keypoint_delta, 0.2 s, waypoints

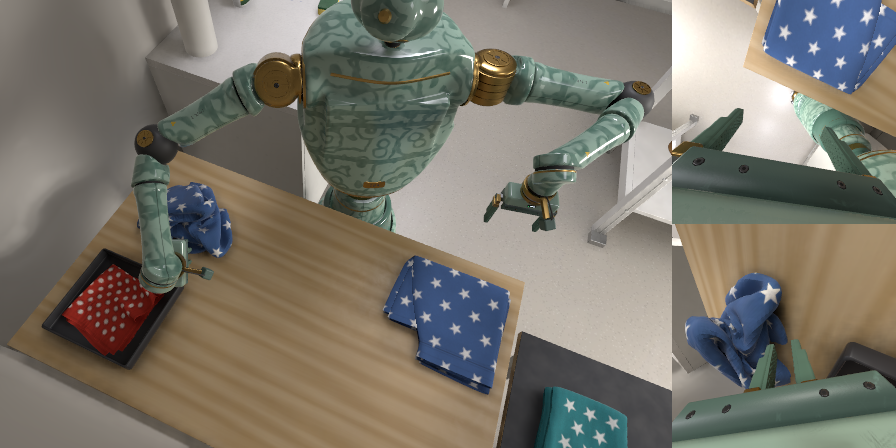R -348 1031 489, -4 82 58, 0 58 -82, 21. L 472 863 521, 0 100 1, -98 0 20, 108. Base. Camera 1090, 4 86 50, 100 -5 0

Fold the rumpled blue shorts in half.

R505512497495493507499495509 L500500500 B500500500
